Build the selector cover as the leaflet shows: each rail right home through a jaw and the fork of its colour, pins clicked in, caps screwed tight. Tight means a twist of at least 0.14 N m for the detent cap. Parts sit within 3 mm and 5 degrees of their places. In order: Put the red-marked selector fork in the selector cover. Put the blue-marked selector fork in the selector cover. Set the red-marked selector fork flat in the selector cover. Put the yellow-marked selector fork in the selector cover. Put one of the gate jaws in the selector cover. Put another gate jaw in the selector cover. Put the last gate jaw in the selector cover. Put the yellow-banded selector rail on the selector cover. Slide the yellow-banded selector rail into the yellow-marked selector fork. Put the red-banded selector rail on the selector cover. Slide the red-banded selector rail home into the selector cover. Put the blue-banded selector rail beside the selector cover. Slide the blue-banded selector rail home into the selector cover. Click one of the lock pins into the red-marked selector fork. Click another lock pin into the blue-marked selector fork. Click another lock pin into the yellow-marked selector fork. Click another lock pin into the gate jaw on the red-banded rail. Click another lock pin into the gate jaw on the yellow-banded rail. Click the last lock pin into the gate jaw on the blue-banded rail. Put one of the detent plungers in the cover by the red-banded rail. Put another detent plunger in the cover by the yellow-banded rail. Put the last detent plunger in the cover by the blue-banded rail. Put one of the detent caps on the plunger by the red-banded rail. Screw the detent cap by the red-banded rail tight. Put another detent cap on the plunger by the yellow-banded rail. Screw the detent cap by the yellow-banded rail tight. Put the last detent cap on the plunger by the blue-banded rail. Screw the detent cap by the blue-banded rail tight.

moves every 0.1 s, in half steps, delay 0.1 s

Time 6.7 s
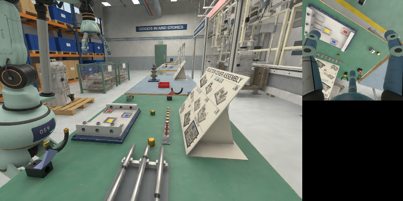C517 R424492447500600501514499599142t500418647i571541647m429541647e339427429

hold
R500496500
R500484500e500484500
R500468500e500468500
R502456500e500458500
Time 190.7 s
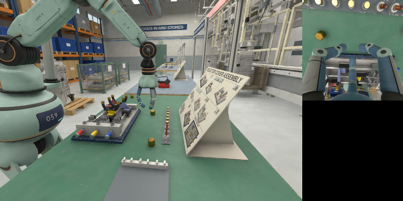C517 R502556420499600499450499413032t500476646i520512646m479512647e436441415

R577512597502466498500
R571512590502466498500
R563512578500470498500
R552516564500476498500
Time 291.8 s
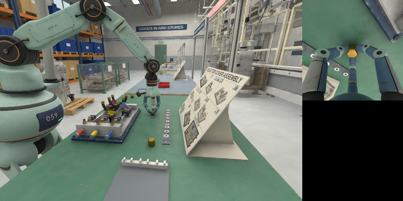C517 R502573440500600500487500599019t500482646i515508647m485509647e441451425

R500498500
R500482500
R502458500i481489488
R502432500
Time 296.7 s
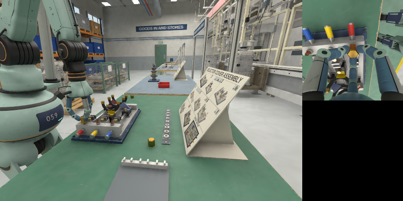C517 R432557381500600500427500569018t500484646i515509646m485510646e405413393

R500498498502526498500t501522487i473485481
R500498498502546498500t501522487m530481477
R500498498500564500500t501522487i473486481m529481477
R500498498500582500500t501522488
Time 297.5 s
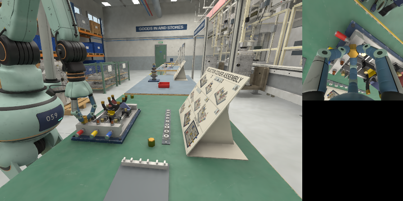C517 R432557381501600501526499596018t500485645i515509646m486511646e405413393

R502498498500606500500t501521488i472486481m529480477
R502498498500604500500t501521488
R502498498500608500500t501521488
R502498498500606500500t501521488
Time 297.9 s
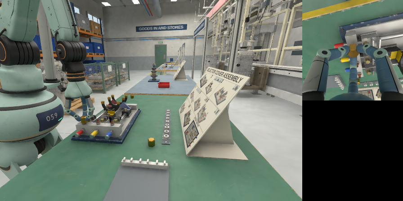C517 R432557381501600500587499549018t500485645i515509646m487511646e405413393

R502498498502606500500t501521488
R502498498502606500500t501521487
R502498496500606500500t501522487m528480477
R502498496500606500500t502522487
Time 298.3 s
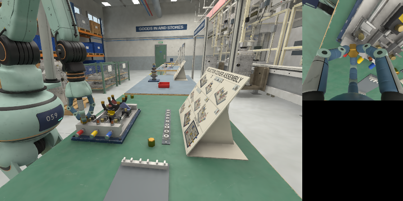C517 R432557382500600501596500472018t500484646i516508646m487510646e405413393

R502498496500606500500t502522488i470488481m527480478
R502498496500606500500t502522487
R502498496500606500500t502523487
R502498496500604498500t502523487i471489481
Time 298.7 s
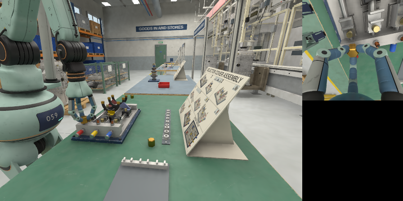C517 R432557382500600501548501412018t500483646i515508646m487509646e405413393

R502498496500608500500t502523487
R502498496500608500500t502523487
R502498496500608500500t502523487
R500498496500606500500t502523487
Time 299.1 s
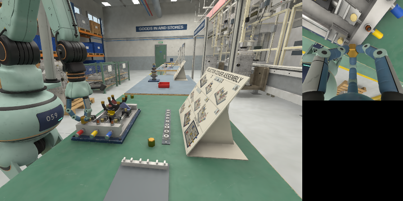C517 R432557382501600501469501405018t500483646i515508646m486509646e405413393

R500498496500604500500t502523487
R500498496500606500500t502523487
R500498496500606500500t502523487
R500498496500606500500t502523486
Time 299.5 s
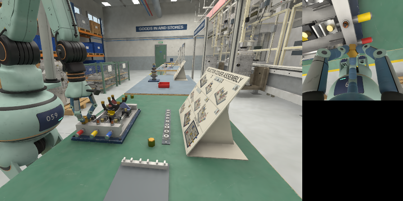C517 R432557382501600501411501454018t500483646i514509646m485509646e405413393

R500498496500606500500t502523487m529482477
R500498496500590500500t502523487
R500498498500572500500t502522487m530482477
R500498498500544500500t502522487i474486482
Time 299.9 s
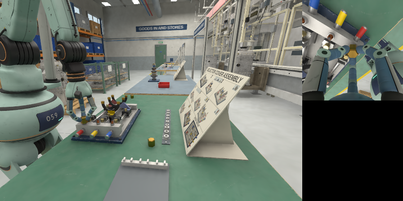C517 R432557381501600501402501520018t500484646i513510646m485509646e405413393

Rt502522487
Rt502522487
Rt502522487
R500500500500500500500t502522487
Rt502522487
Rt502522488
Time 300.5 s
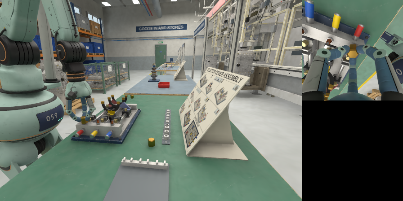C517 R432557381501600501404501527018t500484645i514509646m485509646e405413393

Rt502522487
Rt502522487
R500500498500504500500t501511494i486492492m517490490
R500498498500510500500t500500501i499500500m501500500
R500498498500506500500t500498500i502501500m498501500
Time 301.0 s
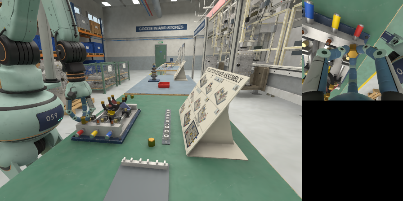C517 R432557381501600501405501530020t500483646i515510646m484510647e405413393

R500498498500490500500t500496500i503502500m497501500
R500500498500460500500t500494499i505503499m496502499
R500500500498424500500t500495500i505502500m496502499
R500500500498404500500m497501500
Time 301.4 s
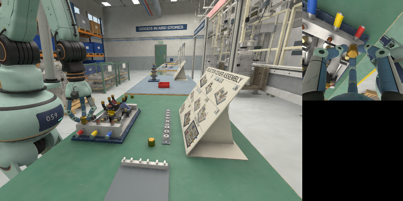C517 R432557381501600501400501501030t500477646i519512646m480512646e405413393

R500500500500398500500m499500501
R500500500500398500500t500499501
R500500500500394500500m501500500
R500500500498394500500
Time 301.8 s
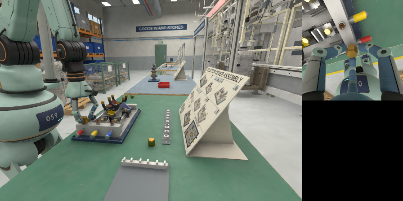C517 R432557381501600501428501431033t500476647i521512646m478513647e405413393

R500500500498394498500
R500500500500396500500
R500500500500396500500
R500500500500396500500
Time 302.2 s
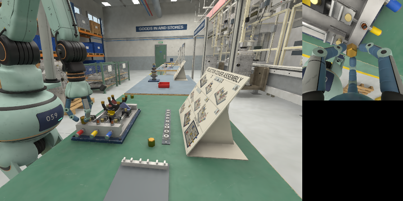C517 R432557381501600500498501400033t500476647i521512646m479513647e405413393

R500500500500396500500
R500500500500394500500
R500500500500394500500
R500500500500396500500
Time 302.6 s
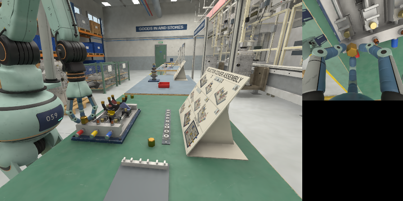C517 R432557381501600501569500428033t500476647i521512646m479513647e405413393

R500500500500396498500
R500500500498396498500
R500498500498396500500
R500500500498394500500
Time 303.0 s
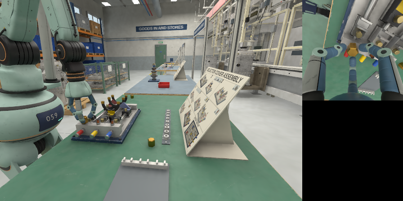C517 R432557381501600500600499497033t500476647i521512646m479513647e405413393

R500500500500394500500
R500500500500396500500
R500500500498394500500
R500500500498394500500
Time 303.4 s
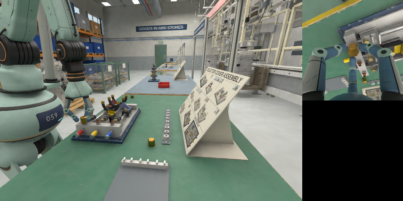C517 R432557381501600501573499569033t500476647i521512646m479513647e405413393

R500500500500394500500
R500500500500396500500
R500500500498396500500
R500500500498404500500
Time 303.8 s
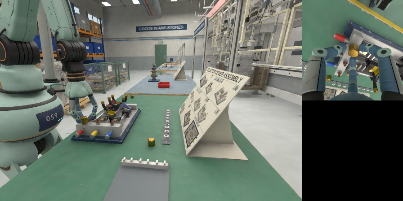C517 R432557381501600501503499600033t500476647i521512646m479513647e405413393

R500500500500420500500
R500500500500444500500
hold
R500500500500494500500
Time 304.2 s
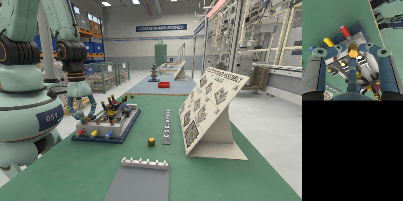C517 R432557381501600501462500592033t500476647i521513646m479513647e405413393

hold
hold
hold
R500500500500508500500t500505500i497498501m504497500
R500500500500518500500
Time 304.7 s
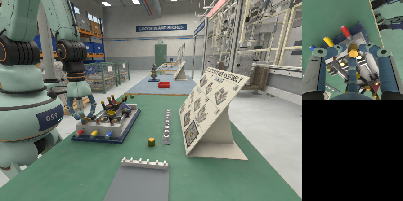C517 R432557381500600501462500593032t500476647i521512646m479513647e405413393

R500500500500528500500t500506500i496497500m504497500
R500500500500538500500t500505500i495497500m505497500
R500500500500566500500t500505500i495497500m501499500
R500500500500594500500t500506500i499500500
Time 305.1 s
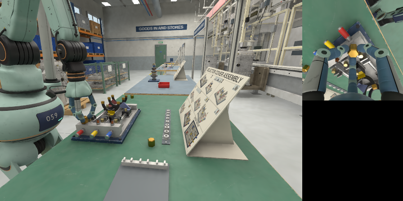C517 R432557381501600501486500599022t500483647i517510647m483510647e405413393

R500500500502608500500t500509495i488494493m512492493
R500502500502610500500t500517490i476487485m524486485
R502502500500610500500t500524484i468483476m531482477
R502500500500610500500t500523486i469484478m529482479
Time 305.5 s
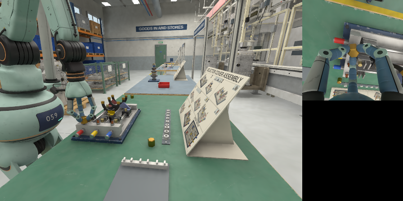C517 R432557381501600501562499579018t500485646i517508647m485509646e405413393

R502498500500610500500
R502498500502610500500
R504498498502612500500i468485478
R504498498500612500500
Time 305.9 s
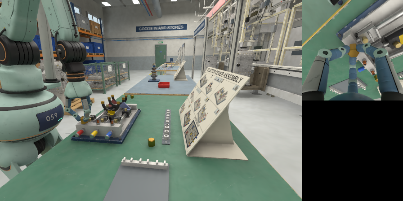C517 R432557381501600501600499508018t500485646i517508646m486509646e405413393

R504498498500612500500
R504498498500610500500
R504498496500612500500
R504498496500610500500i468487478m527484480
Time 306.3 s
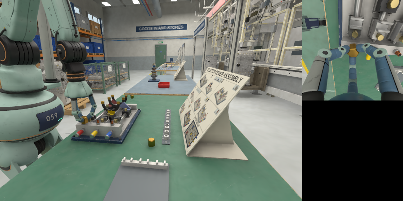C517 R432557382500600501573500432018t500484646i517507646m486508646e405413393

R504498496500612498500
R502498496500608498500
R502498496500612500500
R502498494500612500500
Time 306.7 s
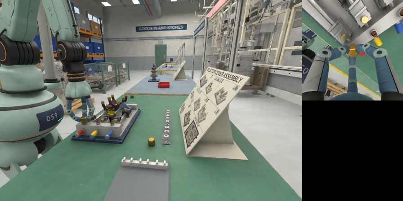C517 R432557382501600501499501400018t500484646i516507646m485508646e405413393

R502498494500610500500
R502498494500612500500
R500498496500610500500i471486479m529486480
R500498496500610500500
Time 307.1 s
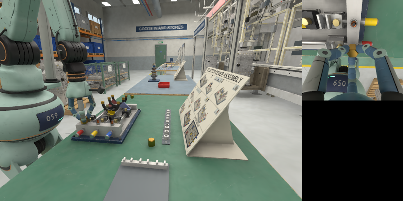C517 R433557382500600501426501433018t500484646i514508646m483506646e406413393

R500498496500610500500
R500498496500606500500
R498498496500588500500i472485480m531487480
R500498498500564500500
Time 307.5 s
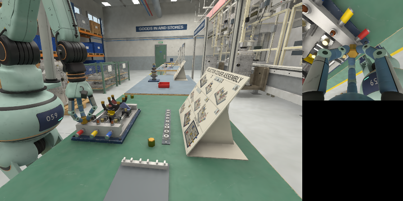C517 R433557381501600501400501506018t500484646i514509646m483507646e406413393

R500498498500534500500
R498498498500512500500
Ri472484479
hold
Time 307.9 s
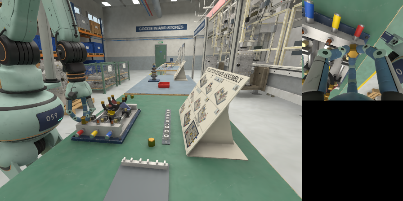C517 R433557381501600501404500528018t500485646i514509646m484508646e406413393

R498498498498500500500t500518490i478487486m524489486
R500498498500506500500t500506497i492495496m509496496
R500498498500510500500t500499500i501501500m499500500
R498498498500498500500t500497500i502502500m498501500
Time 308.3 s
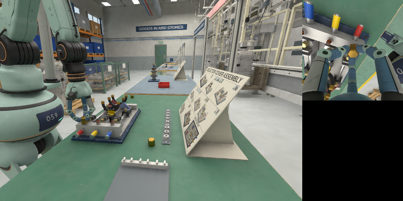C517 R433557381501600501405500531019t500484646i515509647m483508647e405413393

R500500498500476500500t500495500i504502500m497502500
R500500498498442500500t500493500i506503500m496504500
R500500500498412500500i504502500m497505499
R500500502500400500500t500497500m499502500
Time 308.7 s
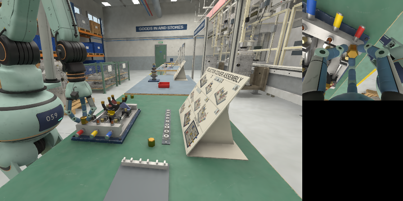C517 R433557381501600500400501502031t500477647i520512647m479511647e405413393

R500500500500396500500i501500500
R500500500500394498500m501500500
R500500500500394498500m501500500
R500500500500394500500
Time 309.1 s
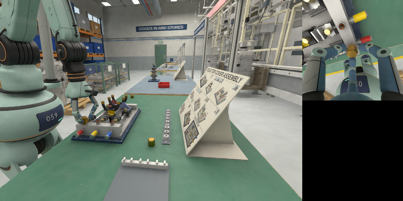C517 R433557381501600501428501431034t500475646i521512647m478513647e405413393

R500500500498396500500
R500500500498396500500
R500498500500396500500
R500498500500394500500
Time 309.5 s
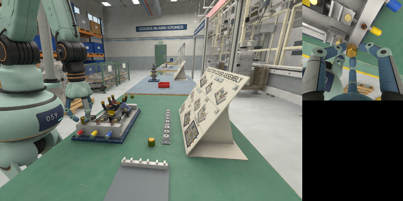C517 R432557381501600500497500400033t500475646i521512647m479513647e405413393

R500500500500394500500
R500500500500396500500
R500500500500394500500
R500500500500396500500
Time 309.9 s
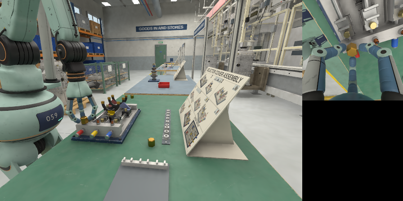C517 R432557381501600501568500427033t500475646i521512647m479513647e405413393

R500500500500394500500
R500500500500396498500
R500500500498396498500
R500500500498396500500
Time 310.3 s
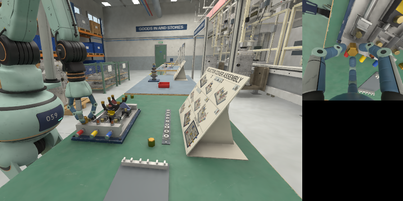C517 R432557381501600501600499497033t500475646i521512647m479513647e405413393

R500500500498396500500
R500500500500396500500
R500500500500396500500
R500500500498394500500
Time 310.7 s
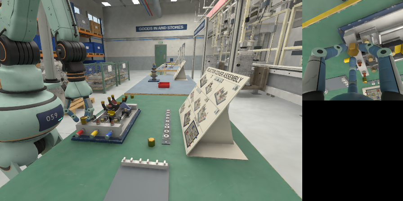C517 R432557381501600501573499568033t500475646i521512647m479513647e405413393

R500500500498394500500
R500500500500394500500
R500500500500398500500
R500500498500412500500
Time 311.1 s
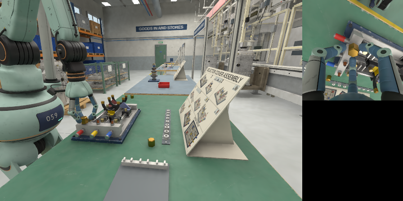C517 R432557381501600501503499600033t500475646i521512647m479513647e405413393

R500500500498432500500
R500500500500462500500
R500500500500486500500
hold
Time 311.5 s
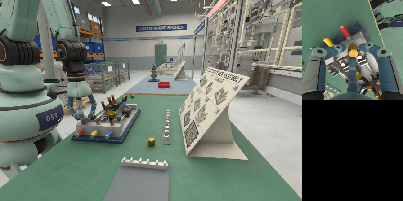C517 R433557381500600501463499593033t500475646i521512647m479512647e405413393

hold
R500500500500508500500t500505500i496497500m504497500
R500500500500518500500
R500500500500526500500t500505500i496497500m505497500
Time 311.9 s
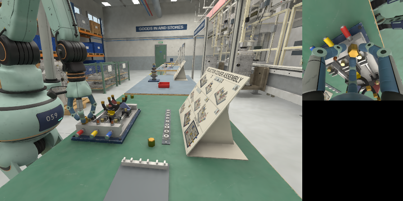C517 R432557381500600501466500594029t500478647i520511647m480511647e405413393

R500500500500538500500t500505500i495498500m505497500
R500500500500568500500t500505500i499500500m501500500
R500500500500594500500t500505500
R500500500500608500500t500504498i492496496m507495496
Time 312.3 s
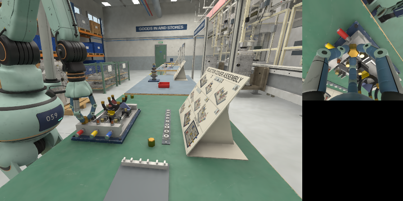C517 R432557381501600500506500600022t500483647i518510647m483511647e405413393

R500500500502610500500t500512493i480489489m519488489
R500500500502610500500t500520488i470484480m528483481
R502500500500612500500t500523486i468483477m530482478
R502498500500608500500i468484478m529483480
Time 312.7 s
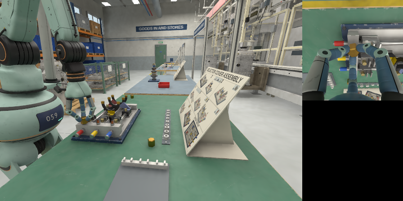C517 R432557381501600501577499564018t500485646i517508646m485509646e405413393

R502498500500610500500i468485478
R502498498502612500500
R502498498502610500500
R504498498500610500500
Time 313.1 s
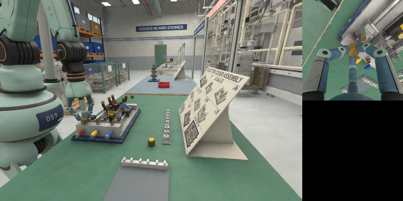C517 R432557381501600501599500487018t500484646i517507646m486509646e405413393

R504498498500610500500
R504498498500612500500
R504498496500612500500
R504498496500610500500
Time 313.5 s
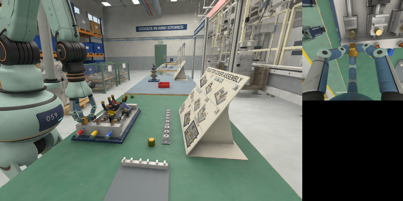C517 R432557382500600501558501418018t500484646i517507646m486508646e405413393

R504498496500612498500
R502498496500610498500
R502498496500612500500
R502498496500608500500
